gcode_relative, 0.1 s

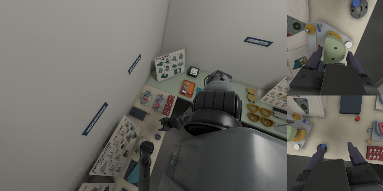R 130 -278 148, 40 11 -91, 27 -96 0, 72. L 163 -66 115, -1 1 -100, -100 0 1, 72. Base. Camera 188 -58 1019, 21 -43 -88, -90 -43 0

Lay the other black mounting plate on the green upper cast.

T1 G91 G1 X-0.3 Y0.4 Z0.0
